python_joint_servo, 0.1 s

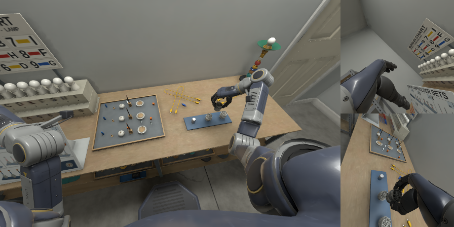R joints 40 43 -6 71 44 -109 -76, 500 -377 176, 0 0 -100, 55 84 0, 31, tips 15 22 124, 24 68 125, 6 69 125, -10 42 56, -22 42 51. L joints 82 28 -73 134 -39 -82 34, 398 458 392, 34 71 -62, -45 -46 -77, 96, tips 15 12 123, 21 -106 124, 4 -106 125, -13 -107 122, -28 -104 102. Torso joints 609. Base. Head -11 53. Camera 105 -14 711, 58 -11 -81, -18 -98 0
right.servo_j([0.692, 0.752, -0.103, 1.232, 0.765, -1.898, -1.318])
right.gripper.move(0.031)
right.move_thumb(0.015, 0.022, 0.124)
right.move_index(0.024, 0.068, 0.125)
right.move_middle(0.006, 0.069, 0.125)
right.move_ring(-0.010, 0.042, 0.056)
right.move_little(-0.022, 0.042, 0.051)
left.servo_j([1.427, 0.488, -1.267, 2.346, -0.683, -1.439, 0.585])
left.gripper.move(0.096)
left.move_thumb(0.015, 0.012, 0.123)
left.move_index(0.021, -0.106, 0.124)
left.move_middle(0.004, -0.106, 0.125)
left.move_ring(-0.013, -0.107, 0.122)
left.move_little(-0.028, -0.104, 0.102)
torso.move(0.609)
base.move(0.000, 0.000, 0.000)
head.move(-0.186, 0.934)

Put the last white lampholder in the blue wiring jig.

right.servo_j([0.656, 0.652, -0.085, 1.365, 0.714, -1.819, -1.155])
right.gripper.move(0.016)
right.move_thumb(0.015, 0.042, 0.119)
right.move_index(0.023, 0.059, 0.122)
right.move_middle(0.006, 0.059, 0.121)
right.move_little(-0.021, 0.041, 0.051)
left.servo_j([1.428, 0.488, -1.267, 2.346, -0.683, -1.438, 0.586])
head.move(-0.187, 0.934)
